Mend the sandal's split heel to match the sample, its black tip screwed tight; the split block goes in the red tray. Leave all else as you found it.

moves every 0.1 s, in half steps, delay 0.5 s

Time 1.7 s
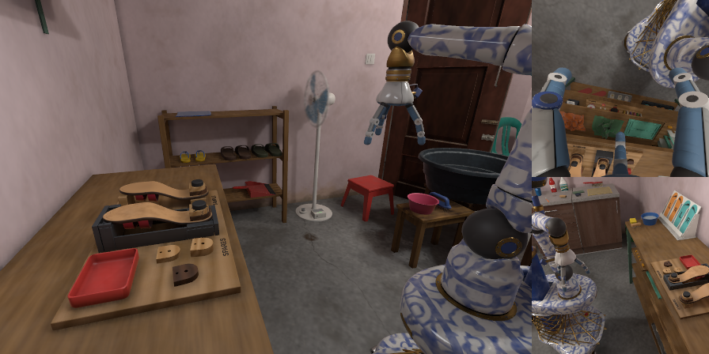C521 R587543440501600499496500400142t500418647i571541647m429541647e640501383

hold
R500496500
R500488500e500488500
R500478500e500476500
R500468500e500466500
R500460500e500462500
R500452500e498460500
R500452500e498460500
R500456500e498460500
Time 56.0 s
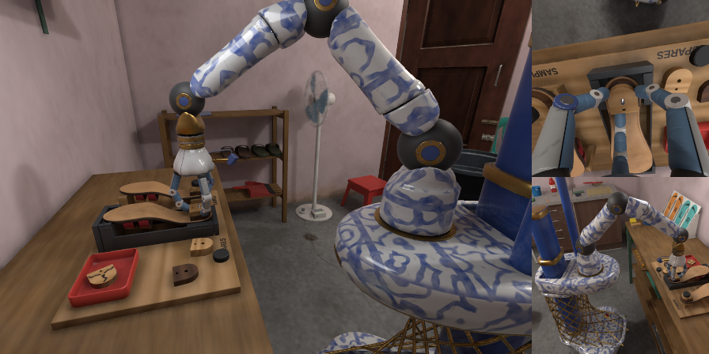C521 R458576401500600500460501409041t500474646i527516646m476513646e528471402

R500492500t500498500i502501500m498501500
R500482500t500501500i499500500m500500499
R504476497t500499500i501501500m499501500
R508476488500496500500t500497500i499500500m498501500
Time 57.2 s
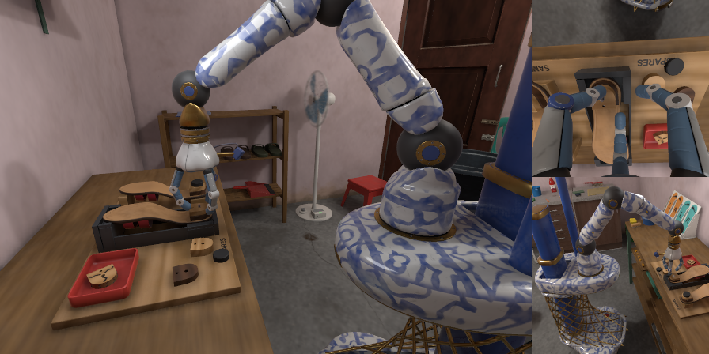C521 R464571390500600501471501404048t500468646i528516646m473516646e533467399

R508508488
hold
hold
hold
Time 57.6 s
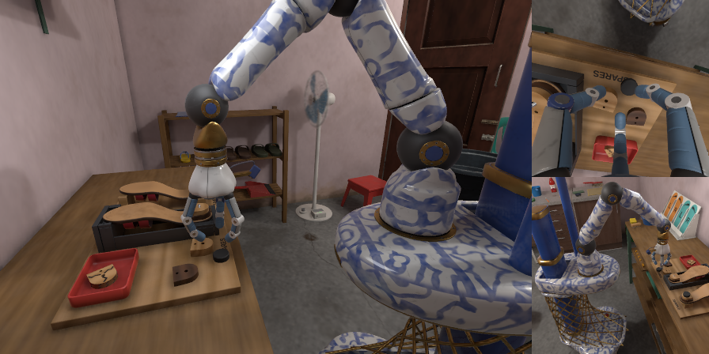C521 R475577371500600501498501400048t500468646i528516646m472516646e535464392

hold
R498520502i499500500m501500500
R496540503t500507498i491495497m508496497
R496538503t500502500i498499500m501500500
R500526500t500505499i494497499m506497499
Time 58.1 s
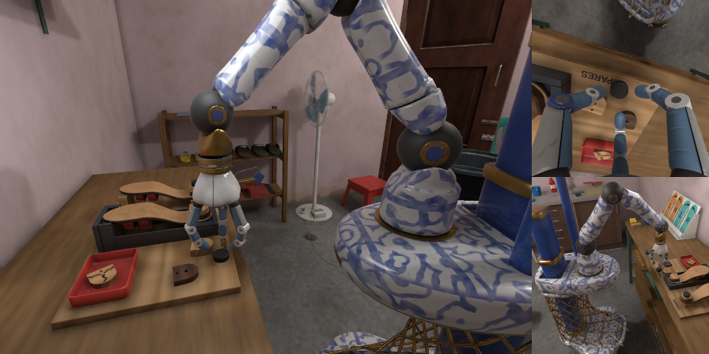C521 R476579368500600500501500400048t500468646i528516646m472516646e535464391

R502514500t500514495i484491493m516490493
R500506500t500503501i498499501m501499501
Rt500497502i502501502
Rt500509497i487493495m512493495
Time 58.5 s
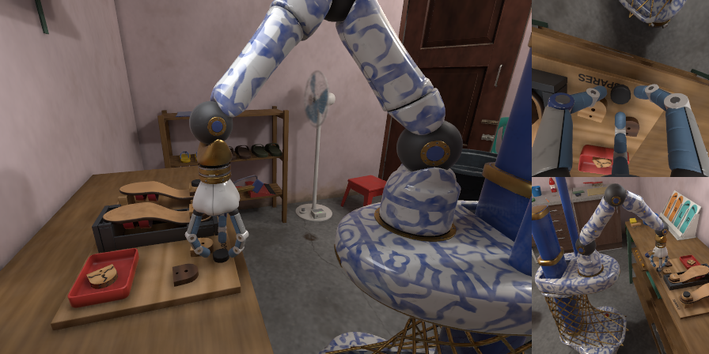C521 R476585369500600500501500400041t500471646i524514645m476514645e532466391

Rt500524488i470483481m529483482
Rt500526486i469482478m531482479
Rt500520490i475486484m526486484
R500494500t500519491i477487486m525486485
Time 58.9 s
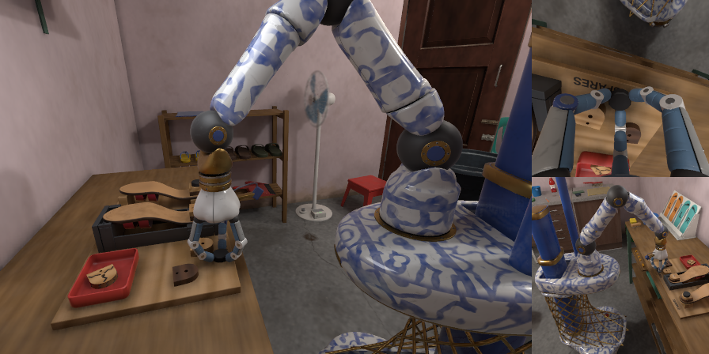C521 R476587369500600500501500400031t500476645i520512645m480512645e530467391

R500486500
R500468502500498500500
R499448504500494500500
R493432516500476500500
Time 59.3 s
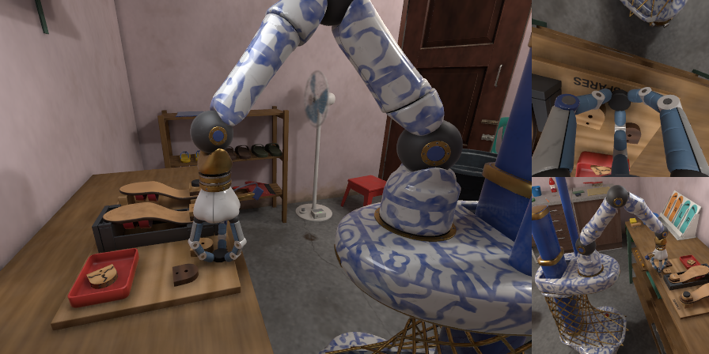C521 R476587369500600500501500400027t500478645i518510644m481511645e530467391

R483424530502454500500
R474428545502430498500
R468438557500412498500
R465458563500404500500
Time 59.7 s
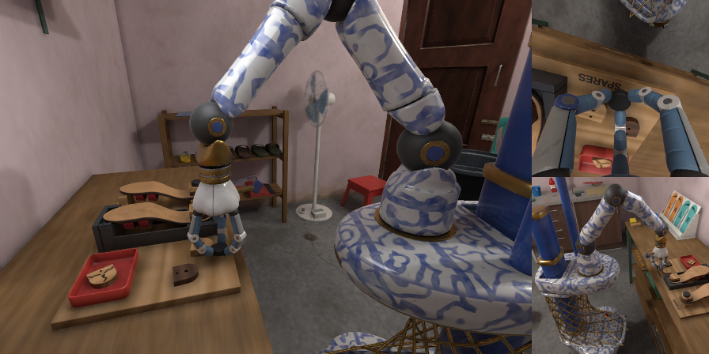C521 R476582369500600500502500400027t500477645i518510645m481511645e532466391

R465476563502402500500
R465490563502402500500
R465498563500404500500
R470500558500412500500e483530554
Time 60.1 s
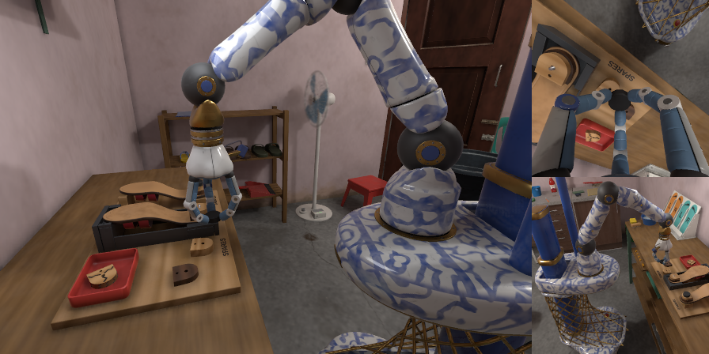C521 R472566377500600500543500410027t500477645i518510645m481511645e539462395

R474500547500426502500e488528547
R483500531500452502500e494520532
R493500516502476500500e495514519
R497500505
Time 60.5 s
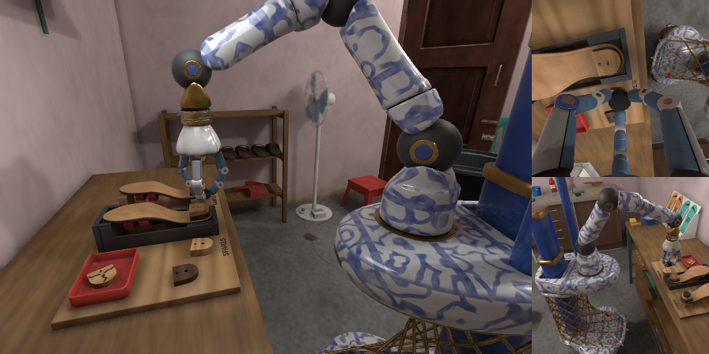C521 R464562391501600500593499463027t500477645i518510645m481511645e537466406

R500502500500498502500
R500500500
hold
hold
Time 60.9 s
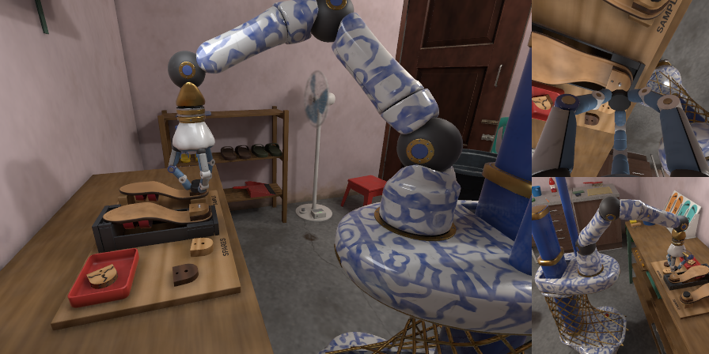C521 R459562400500600500600500509027t500477645i518510645m481511645e535472416

hold
R502516500
R500532500
R500532500
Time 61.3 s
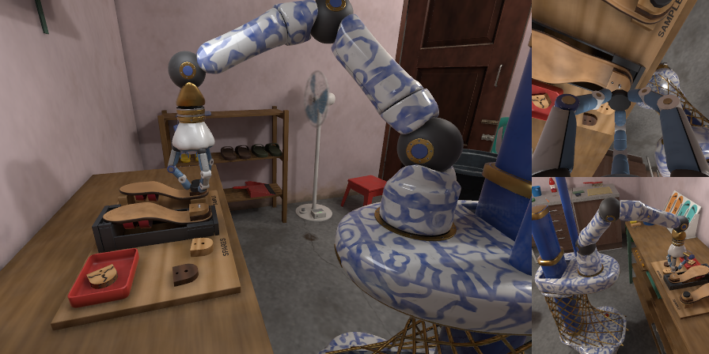C521 R459562400500600500599500512027t500477645i518510645m481511645e535473417

R500526500
R500520500
R500514500i477488487m524485486
R500506500
hold
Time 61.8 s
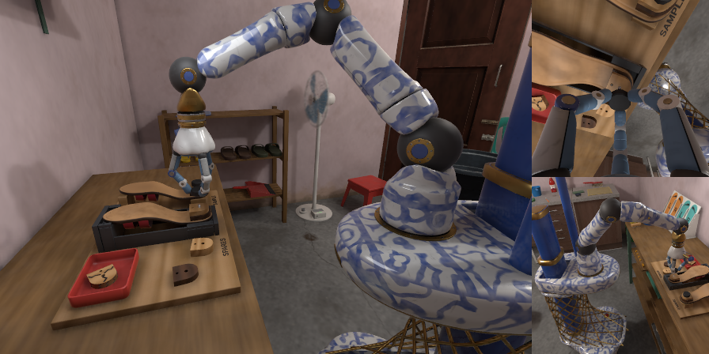C521 R459566400500600500599500511027t500477645i518510645m481511645e534474417

hold
Rt500518492i479488487m524486485
Rt500517492
Ri479488488m524487486
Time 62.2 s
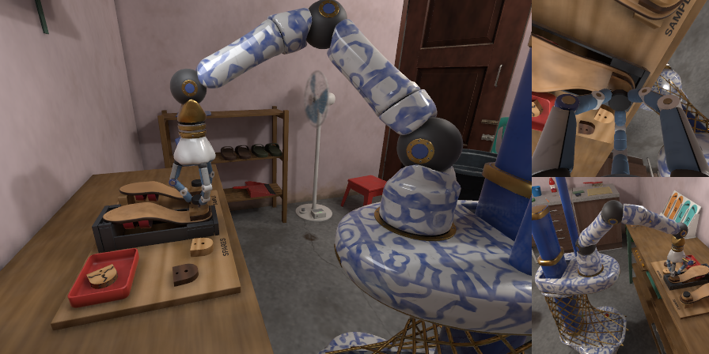C521 R459570400500600500599500512027t500477645i518510645m481511645e532475418

Ri480488488
hold
R500500500
R500504500
R500506500
R500508500
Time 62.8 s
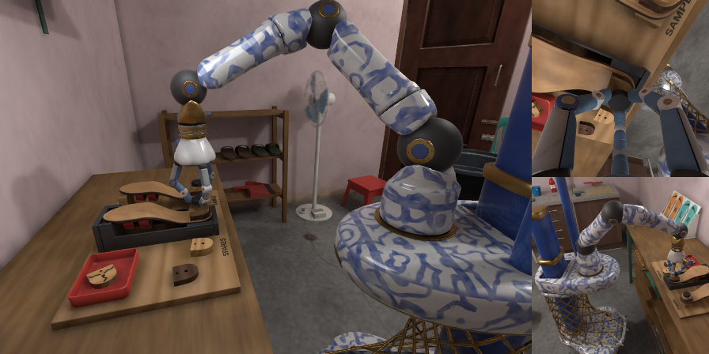C521 R459571400500600500599500512027t500477645i517511645m480510645e532475418

R500508500
R500506500
R500504500
R500502500
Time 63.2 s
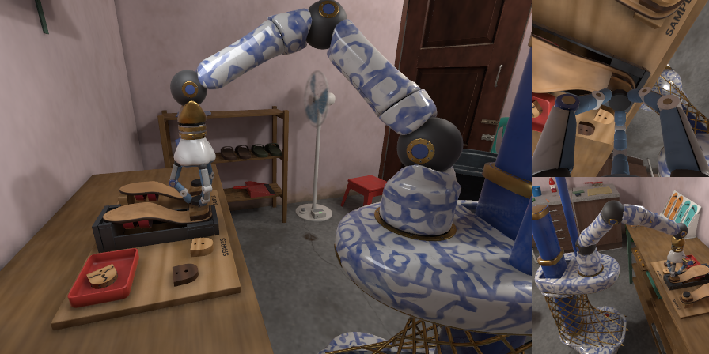C521 R459571400500600500599500512027t500477645i518510645m481511645e532475418

R500502500
hold
hold
R500502498500502500500t500509497i489494495m512493494
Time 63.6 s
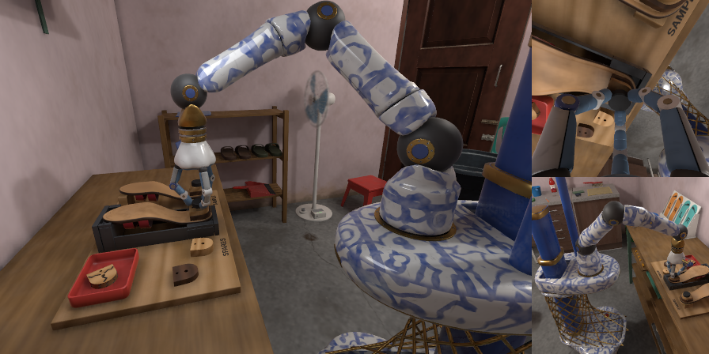C521 R459573400500600500599500511027t500477645i518510645m481511645e531476418

R500500498500504500500t500501500i499500500m501500500
R500494498500504500500t500499500i500501500m499500500
R500490498500504500500t500499499i501501499m498501500
R500488498500504500500t500498499i501501499
R500490500500504500500t500503500i495497499m505497499
R500496500500504500500t500516494i480488490m520488490
